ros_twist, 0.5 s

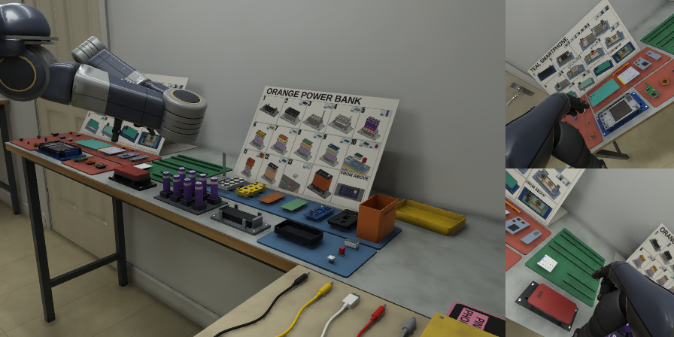R 378 -107 144, 0 0 -100, 100 0 0, 72, tips 15 -12 123, 16 105 124, 6 44 74, -10 40 66, -22 39 60. L 269 395 235, 0 0 -100, -100 0 0, 96, tips 15 12 123, 21 -106 124, 4 -106 125, -13 -107 122, -28 -104 102. Base. Camera -245 -1051 385, 73 62 -29, 65 -76 3

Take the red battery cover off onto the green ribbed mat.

right_twist: {linear: {x: -0.001, y: -0.004, z: 0.000}, angular: {x: 0.00, y: 0.00, z: 0.00}}
right_gripper: {position: 0.072}
right_thumb: {thumb_x: 0.000, thumb_y: 0.000, thumb_z: 0.000}
right_index: {index_x: 0.000, index_y: 0.000, index_z: 0.000}
right_middle: {middle_x: 0.000, middle_y: 0.000, middle_z: 0.000}
right_ring: {ring_x: 0.000, ring_y: 0.000, ring_z: 0.000}
right_little: {little_x: 0.000, little_y: 0.000, little_z: 0.000}
left_twist: {linear: {x: -0.002, y: -0.004, z: 0.002}, angular: {x: 0.00, y: 0.00, z: 0.00}}
left_gripper: {position: 0.096}
left_thumb: {thumb_x: 0.000, thumb_y: 0.000, thumb_z: 0.000}
left_index: {index_x: 0.000, index_y: 0.000, index_z: 0.000}
left_middle: {middle_x: 0.000, middle_y: 0.000, middle_z: 0.000}
left_ring: {ring_x: 0.000, ring_y: 0.000, ring_z: 0.000}
left_little: {little_x: 0.000, little_y: 0.000, little_z: 0.000}
cmd_vel: {linear: {x: 0.008, y: 0.020}, angular: {z: 0.013}}
